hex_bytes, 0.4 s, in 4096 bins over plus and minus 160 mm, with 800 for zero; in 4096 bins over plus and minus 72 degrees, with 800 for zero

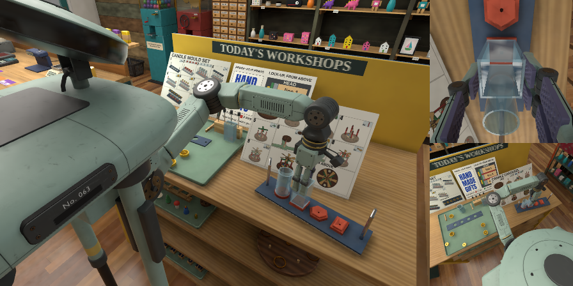R 270 546 574, 1 100 0, -70 0 -71, 45. Base. Camera 652, -1 56 83, 100 2 0

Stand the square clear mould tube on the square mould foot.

7FF80180C800800800B39800800800
